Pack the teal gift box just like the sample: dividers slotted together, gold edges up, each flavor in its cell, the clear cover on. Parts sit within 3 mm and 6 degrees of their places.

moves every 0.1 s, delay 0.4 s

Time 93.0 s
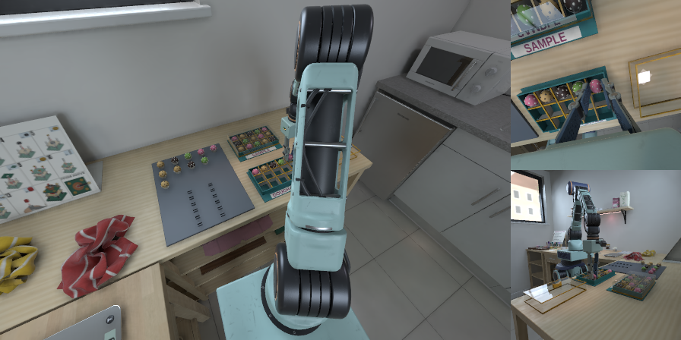C549 R536645399500600500590500544027e524524328

hold
hold
hold
R500495500
R499485500
R488478499
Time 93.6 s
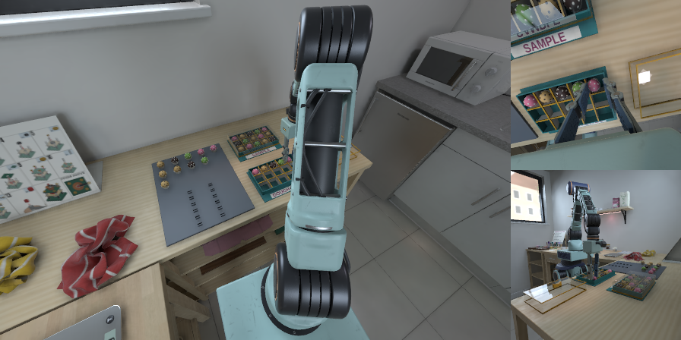C549 R536645399500600500590500544034e524524328

R470478497
R454484496
R444491496500500500500
R441497495
R439499495
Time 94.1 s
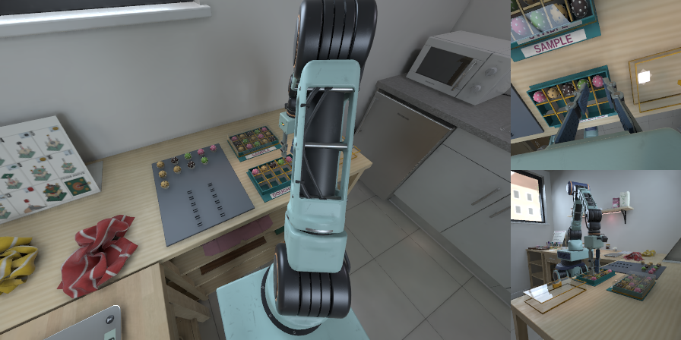C549 R527636398500600500590500544034e521520324

R439500495
R439500496
R439500496
R439501495
R439501495501500501500
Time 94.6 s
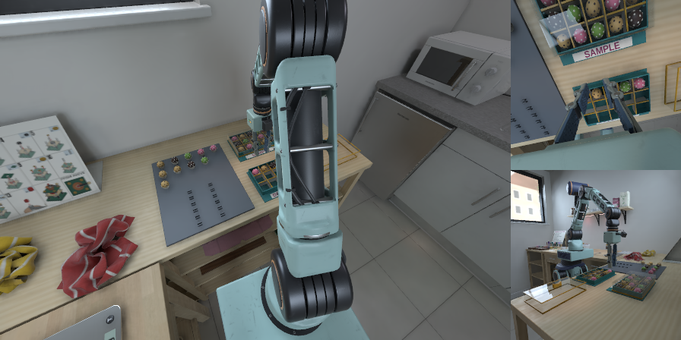C549 R497634395500600500590500544034e509519321

R440500495
R439500495
R439500496
R440502496
R444503495
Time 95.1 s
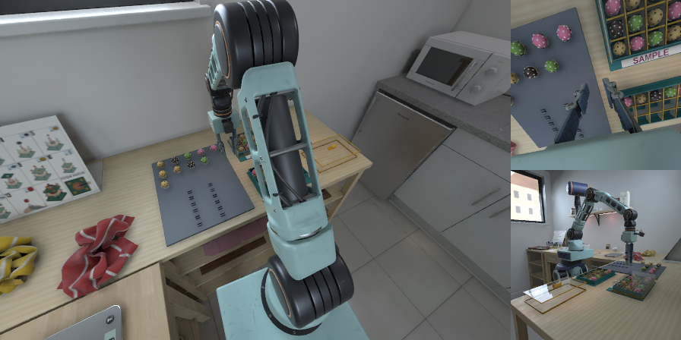C549 R460634392500600500590500544034e495523321

R453506496
R466510498
R482511499
R493509500
R499506500
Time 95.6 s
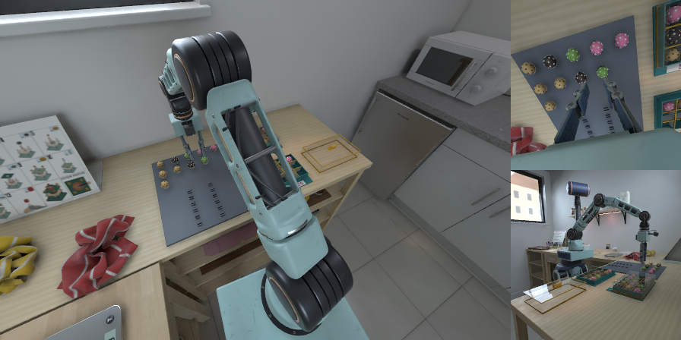C549 R433636390500600500590500544034e480532323

R501504500
R501502500
hold
hold
hold
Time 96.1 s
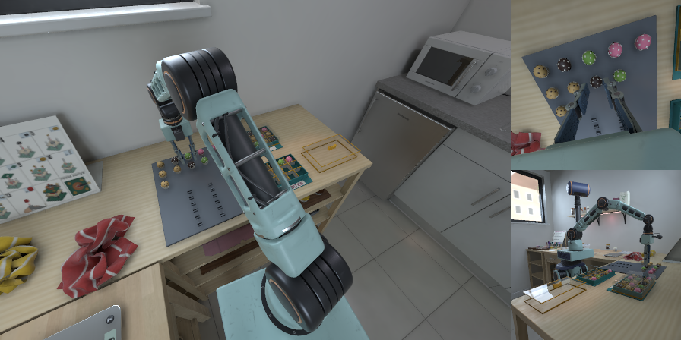C549 R428640389500600500590500544034e476536324

R500508500
R501515500500499499500
R501515500
R500510500
R500506499
hold
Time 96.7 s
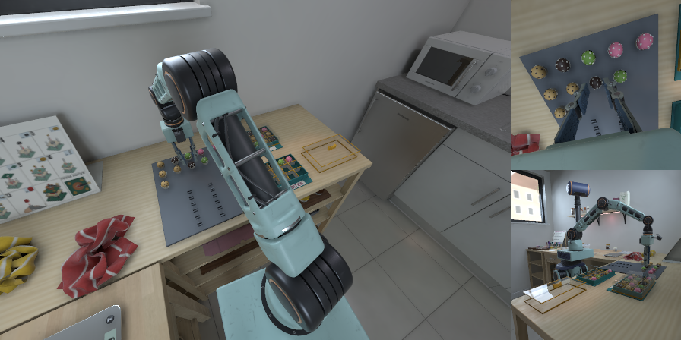C549 R428644389500600500590500545034e476537325

R500500500
hold
R500500500500500500492
hold
R500500500
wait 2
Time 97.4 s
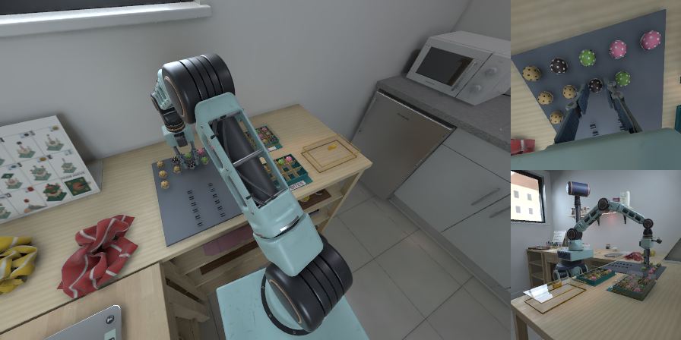C549 R428647389501600500589499545034e475538326

hold
R500491500
R502481500
R512472497
R526470494
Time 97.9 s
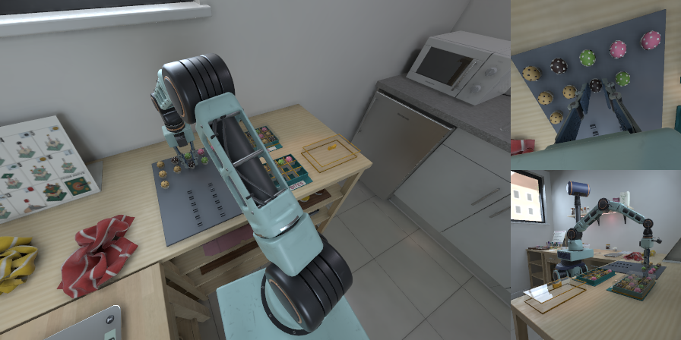C549 R428647389501600500589499545028e475538326

R542477490
R553488486
R559496485
R559499485
R559500484499501500500
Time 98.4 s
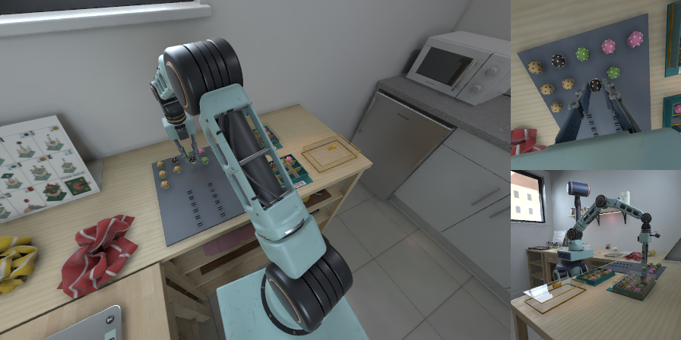C549 R439634387500600501589499545027e484527320

R559500484
R559500485
R558500485
R556502485
R552504487
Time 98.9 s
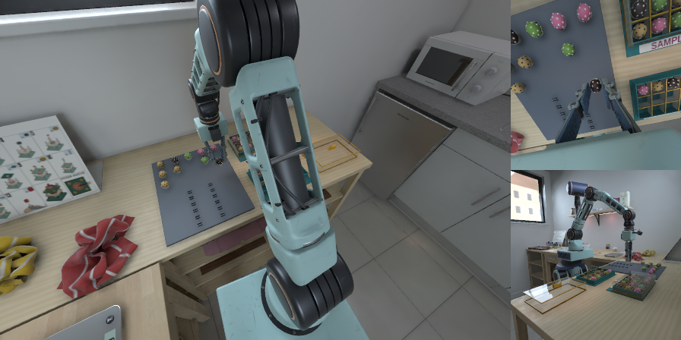C549 R468633379499600501590500544027e500514310

R539508490
R525510494
R511510497
R503508499
R500505500
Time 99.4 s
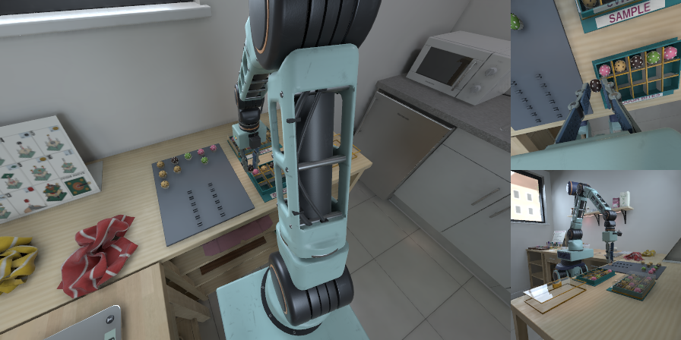C549 R499635371499600501590500544027e511509304

R500503500
hold
R500501500
hold
hold
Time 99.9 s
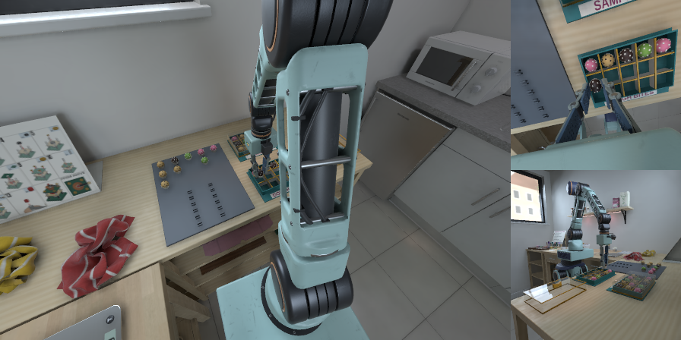C549 R502639371500600500590500544027e512510305

hold
R500507500
R501513500
R501514500
R501510500
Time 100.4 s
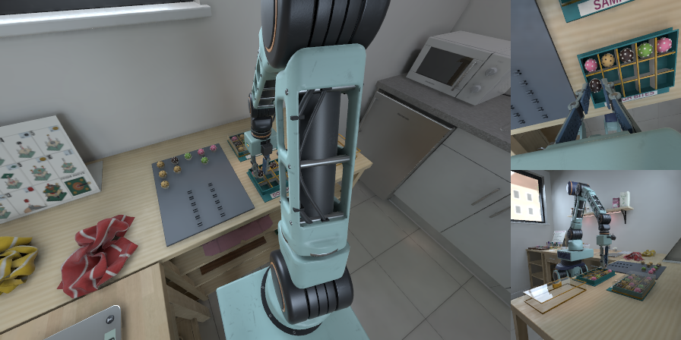C549 R502639371500600500590500544027e512510306

R500505500
hold
hold
hold
R500500500500500500507
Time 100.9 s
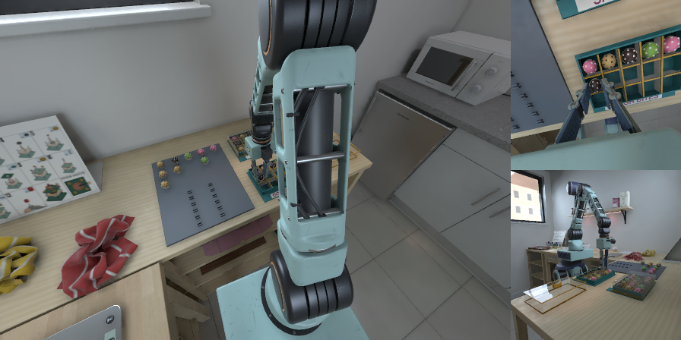C549 R503645371500600500590500544027e511512309

hold
hold
hold
R500494500
R499485501
R489480505
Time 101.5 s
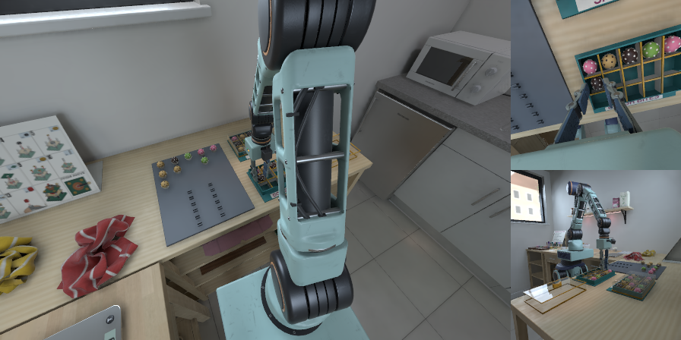C549 R503645371500600500590500544034e511512309

R473479511
R458484517
R449491521
R445497523
R445500523
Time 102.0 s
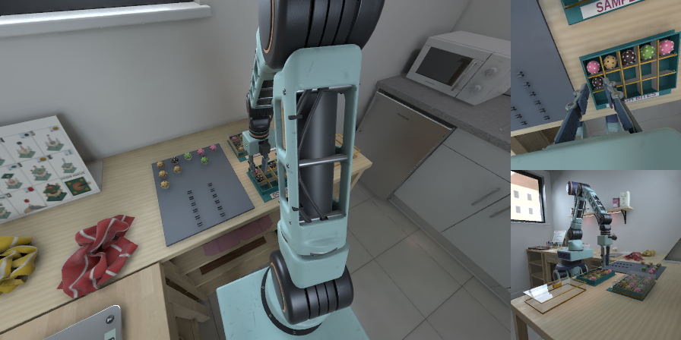C549 R497637373500600501590500544034e510510306

R444501523e471519519
R445501523
R446502523
R448503522
R457506517
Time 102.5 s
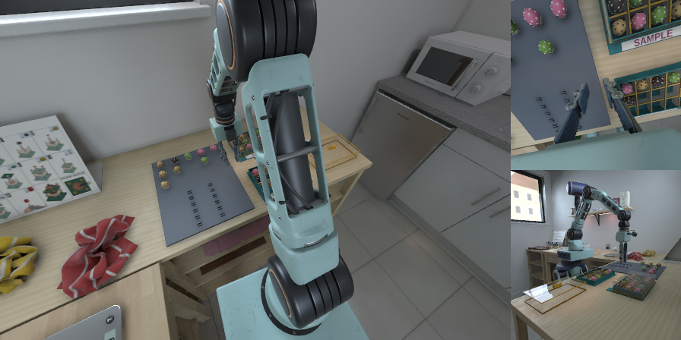C549 R468635385500600500590500544034e496519316

R469510512
R484511507
R494509504
R499506501
R501503500
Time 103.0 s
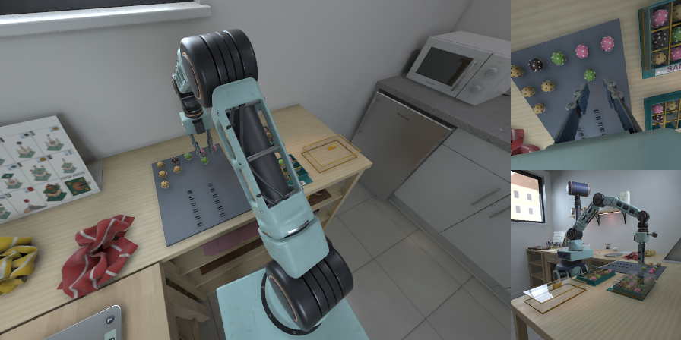C549 R442638395501600499590500544034e483532325

R501502500
hold
hold
hold
R500505501
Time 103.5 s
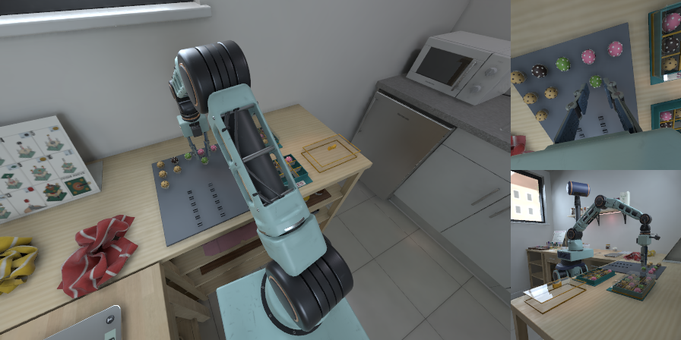C549 R441641396500600500590500544034e482534326

R499510501
R499512501
R500511500
R500509500
R500506500
R500503500
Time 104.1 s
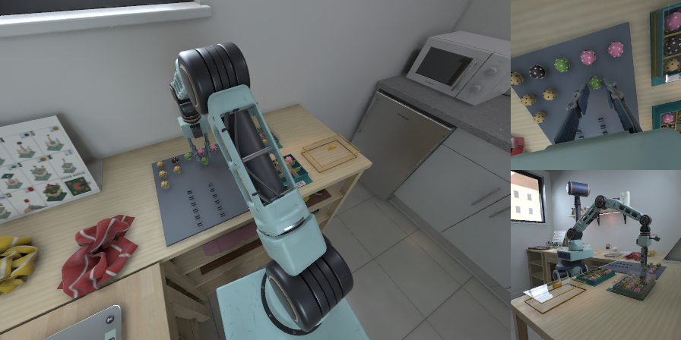C549 R441643396500600500590500544034e481536327

hold
hold
R500500500501500500492
hold
hold
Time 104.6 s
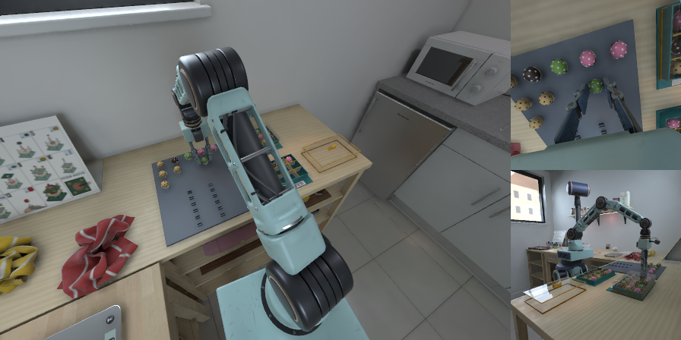C549 R441647396500600500590500544034e481537328

hold
hold
hold
hold
R500491500
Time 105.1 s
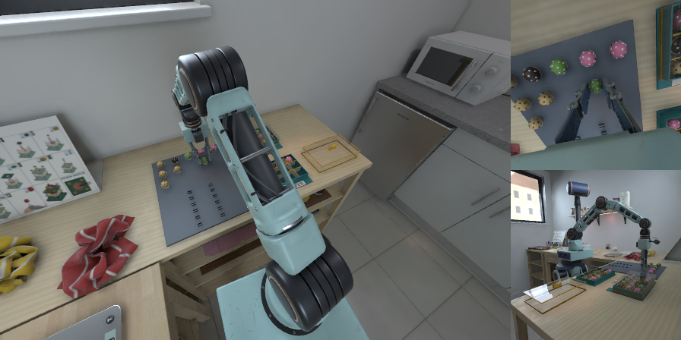C549 R441647396500600501590500544029e481536328

R502482500
R511473497
R523471493
R539478489
R552488485
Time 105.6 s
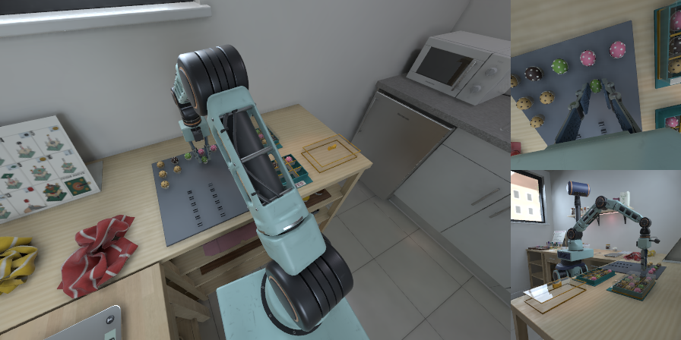C549 R441643396500600501590500544027e482535327

R556495483
R557498483499499499500
R557500483
R557500483
R557500483
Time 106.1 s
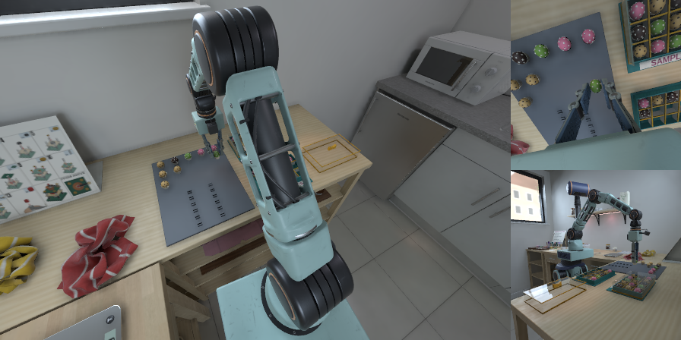C549 R463633390500600501590500544027e495521318

R556500483
R553502484498500499500
R549504485
R537508489
R523510493
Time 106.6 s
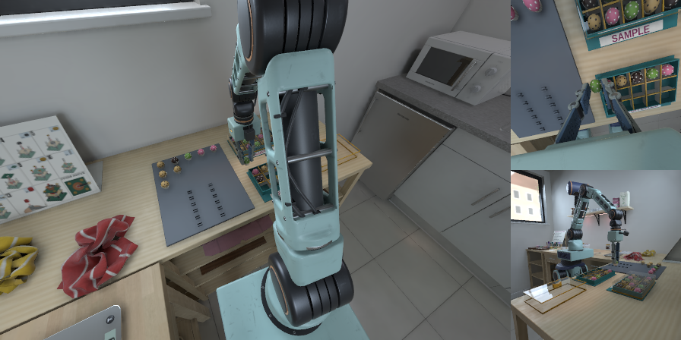C549 R498633380500600501589500545027e508512309

R511510497
R503508499
R500505500
R499503500
hold
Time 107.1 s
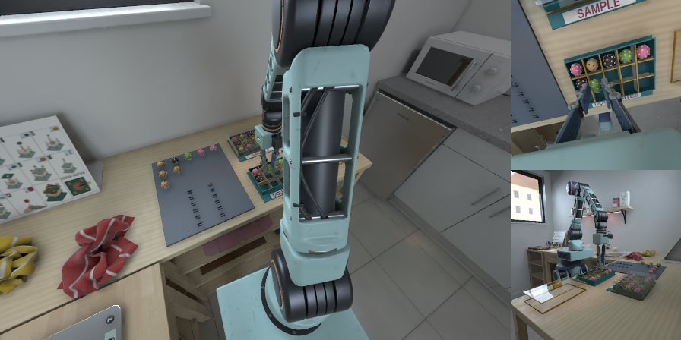C549 R512638376500600500589500545027e514511308

R500501500
hold
hold
hold
R501507500
R501513499
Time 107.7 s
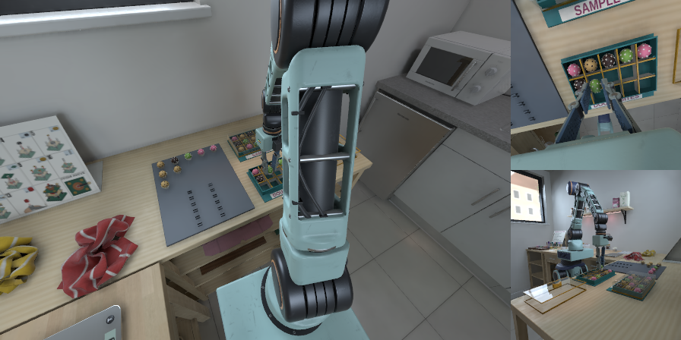C549 R512639376501600500589500545027e514511309

R501514499
R501509500
R500504500
R500501500
hold
hold
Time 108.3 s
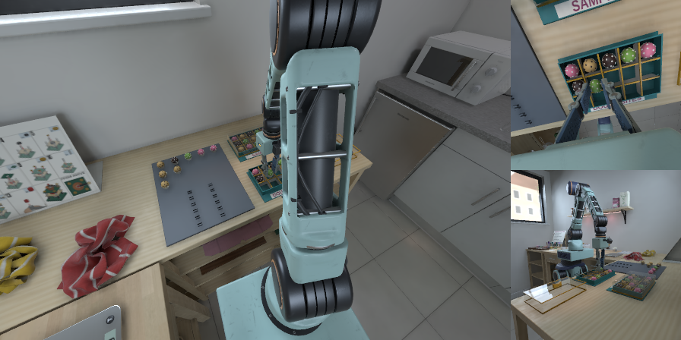C549 R513644375501600499589500545027e514513312

R500500500500500500506
hold
hold
hold
R499495500
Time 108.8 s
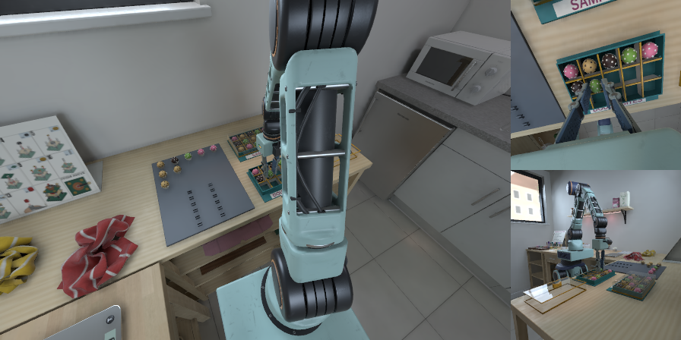C549 R513645375501600500589500545031e514513312

R498485500
R487478501
R468478503
R450485505
R440492506
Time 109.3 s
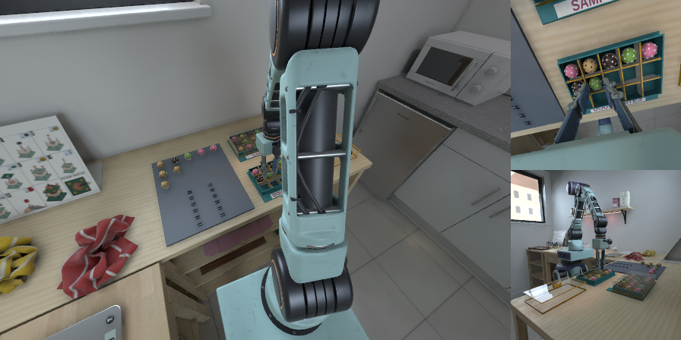C549 R512641375501600500589499545033e514512311

R438498505500500501500
R437500505
R438500505
R438501505
R437501505501501501500
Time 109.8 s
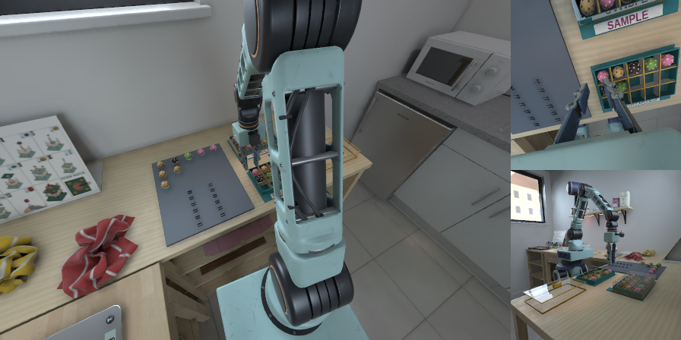C549 R486635377501600500589500545033e505513309

R437501505
R437500505
R438500506
R439501506
R440503505
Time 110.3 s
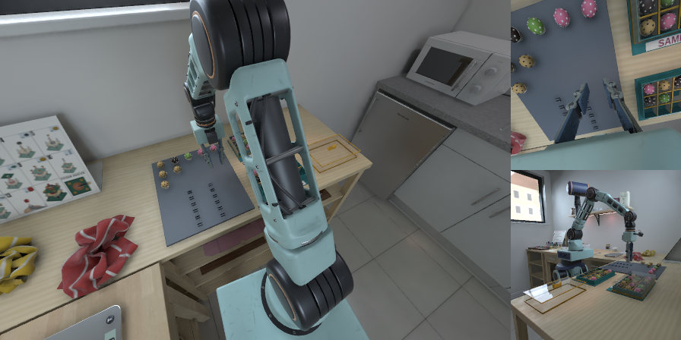C549 R451635380500600500590500544033e490520315

R451507504
R466510503501500501500
R481511502
R493509501
R499506501
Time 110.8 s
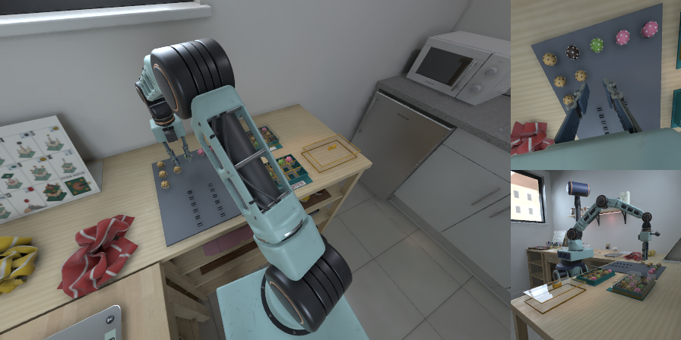C549 R419636382501600499590500544033e473535320

R501504501
hold
hold
R500500500
hold
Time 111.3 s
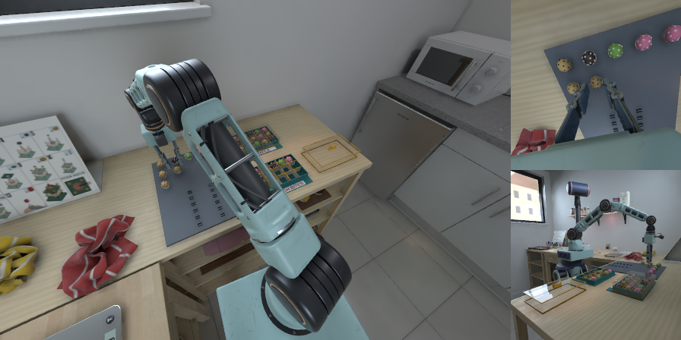C549 R414641383500600500590500544033e470539322

hold
R501507499
R501514499
R500515500
R500511500
R500505500
R500502500
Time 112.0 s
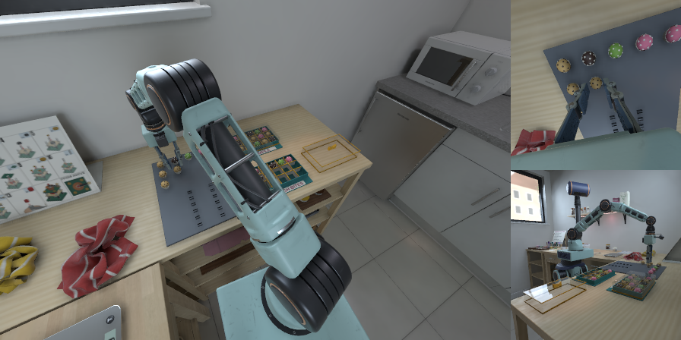C549 R414643383500600500590500544033e469540322

hold
hold
R500499500500499500492
hold
hold
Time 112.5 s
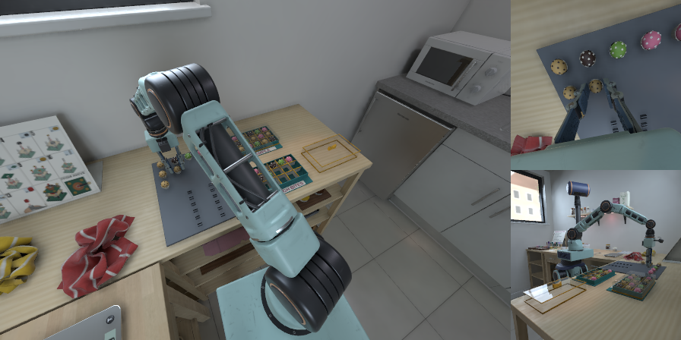C549 R414647383500600500590500544033e469541323

hold
hold
hold
hold
R500491500
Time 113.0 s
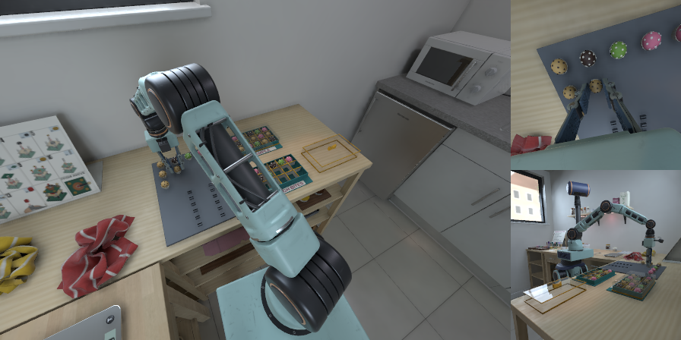C549 R414647383500600500589500545028e469541323

R502481500
R514473500
R529471499
R545478499
R557489498499501499500
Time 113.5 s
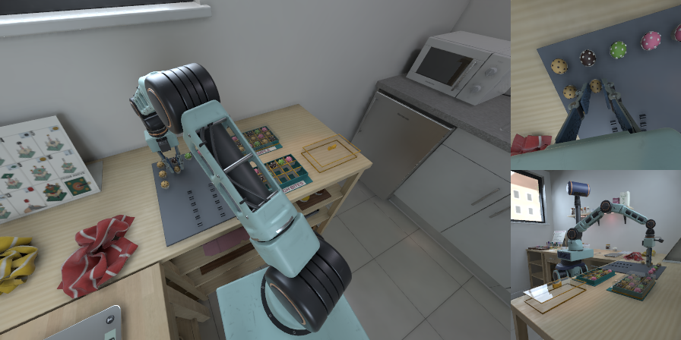C549 R415643383500600500589500545027e470539322

R563496498
R563499498
R563500498
R563500498
R561499498
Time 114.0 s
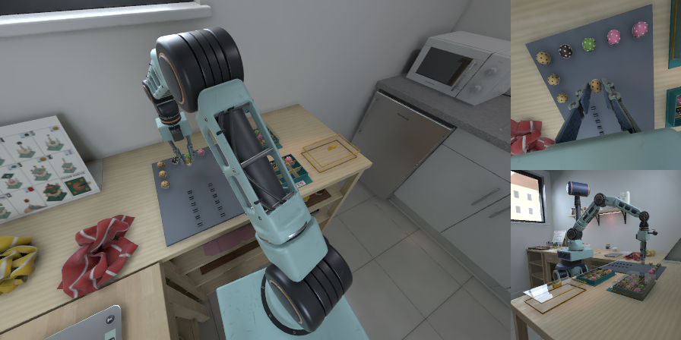C549 R440634382500600500590500544027e485524317

R562500498
R562500498
R562500498
R563500498
R563500498
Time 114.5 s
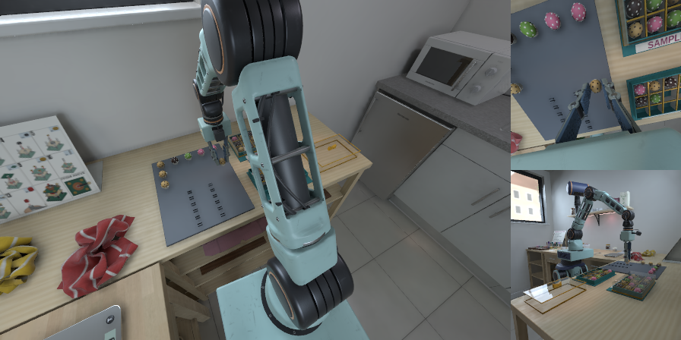C549 R471633381500600500590500544027e501515312

R560501498
R555504498
R541508499499500499500
R525510500
R513511500
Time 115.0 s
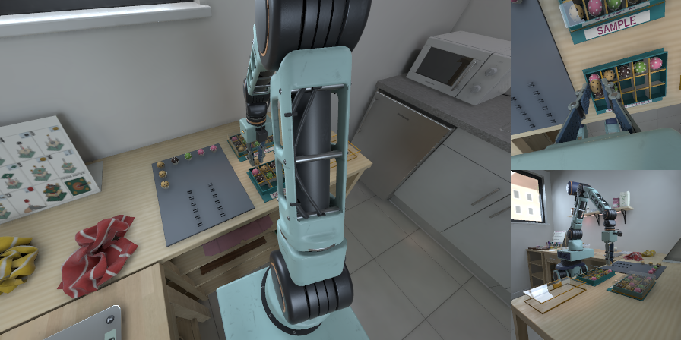C549 R505634381500600501590500544027e514511309

R504508500
R500505500
R499503500
hold
hold
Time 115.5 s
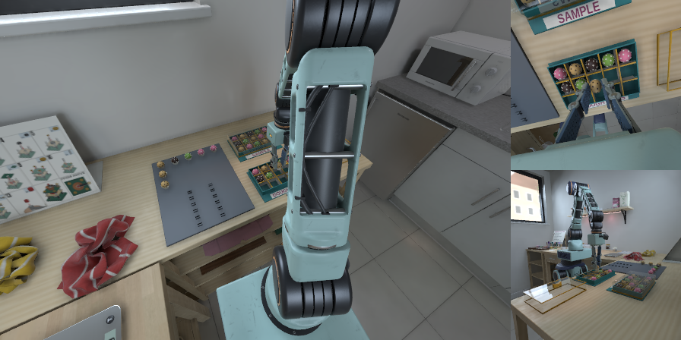C549 R522638380500600500590500544027e518513312

hold
R500508499
R501514499
R501514499
R500509500
R500505500
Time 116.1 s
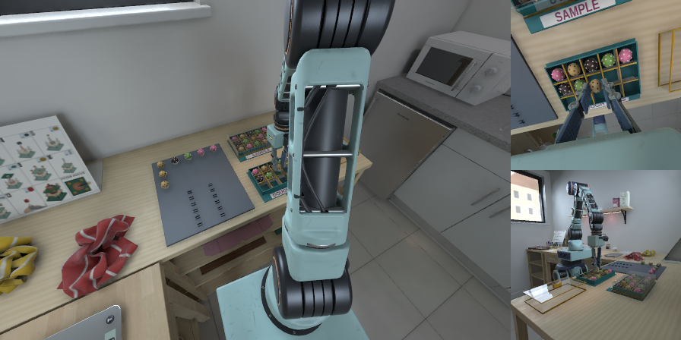C549 R522641380500600500590500544027e517513313

R500502500
hold
hold
R500500500500500500507
hold
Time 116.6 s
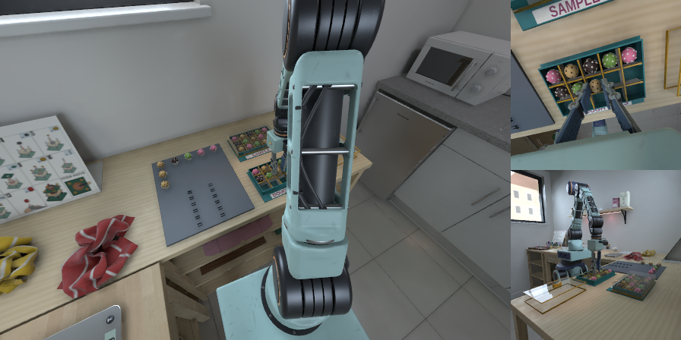C549 R522645380500600500590500544027e518515316

hold
hold
R500498501
R499490501
R496481502
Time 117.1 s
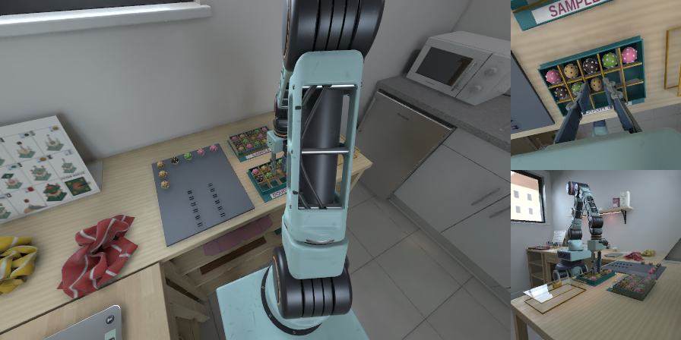C549 R522645380500600500590500544034e518515316

R481478509
R465479518
R453488523
R446495526500500500500
R444499527501500500500
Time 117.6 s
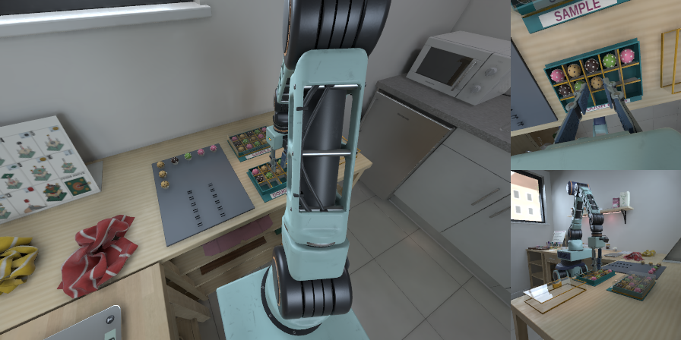C549 R516637383500600500590500544034e516513313

R445500527
R445501527
R445501528
R444500528
R445501527
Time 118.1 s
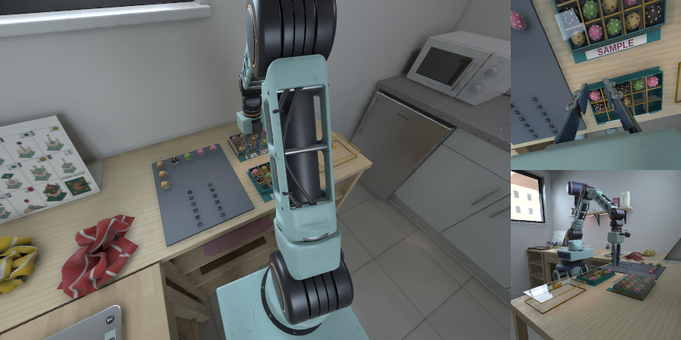C549 R487635397501600500590499544034e505520321

R448502526
R451504525
R463508519
R476511512
R489510506
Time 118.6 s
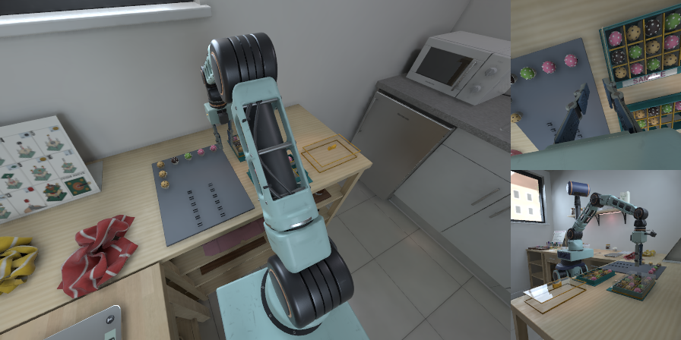C549 R459635410501600499590499544034e490537333

R497507503
R500505501
hold
R500501500
hold
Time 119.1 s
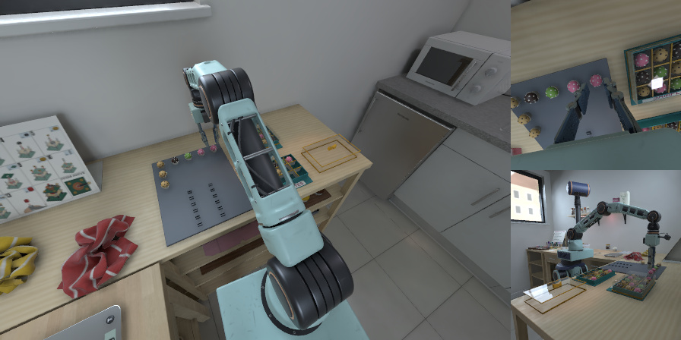C549 R448640416501600500590499544034e484548339

hold
R501505501
R502509502501500500500
R501512501
R500511500
R500509500
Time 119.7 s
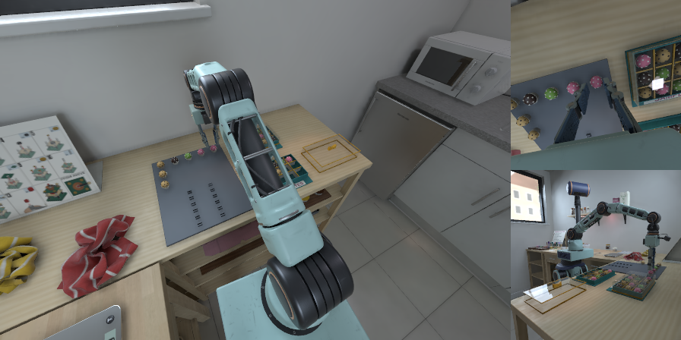C549 R448641416500600500590500544034e484549339

R500507500
hold
hold
hold
R500500500500500501492
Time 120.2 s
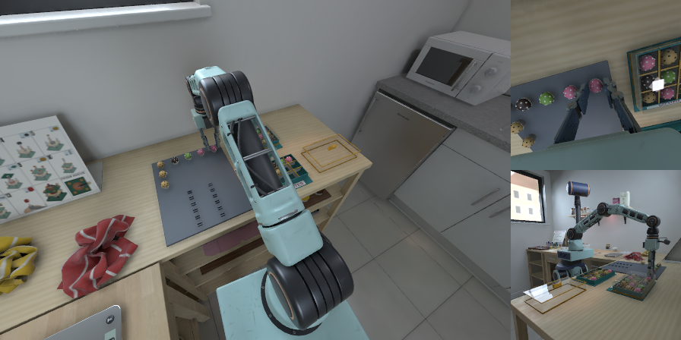C549 R448647416501600501590499544034e483550339

hold
R500500500500500500500
R500500500
hold
hold
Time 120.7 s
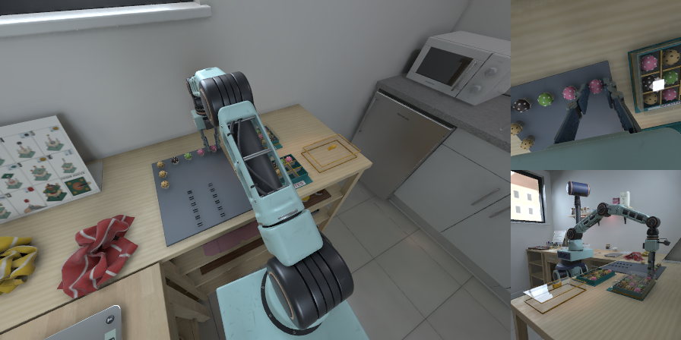C549 R448647416500600501590500544031e484550340

R500491500
R502482499
R511473496
R523470491
R539476485
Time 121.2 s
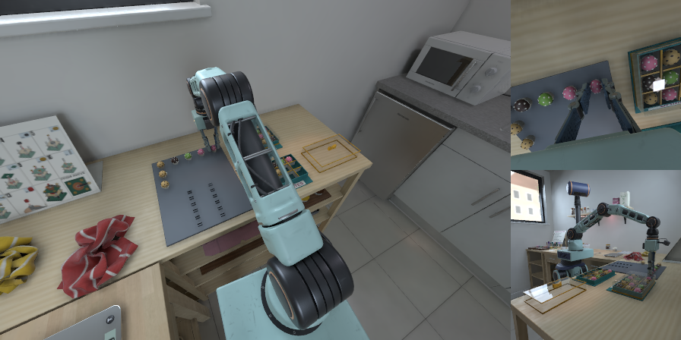C549 R448646416500600501590500544027e484549339

R551487480e523463480
R556496479
R556499478
R557500478
R557499478
